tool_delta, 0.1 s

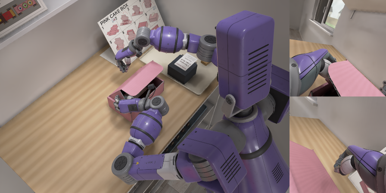R -122 1027 931, 4 99 -13, -97 6 23, 0, tips 15 44 124, 21 54 125, 4 51 125, -13 51 121. L -139 1033 765, -44 49 75, 88 6 47, 0, tips 15 -38 124, 21 -53 124, 5 -50 124, -12 -56 121. Base. Camera 1178, -2 80 60, 100 2 0

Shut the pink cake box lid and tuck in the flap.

R521509506504497498500t500505499i500497500m500499500r500500500 L497500501500499501500t497487496i499512495m500501499r500499500
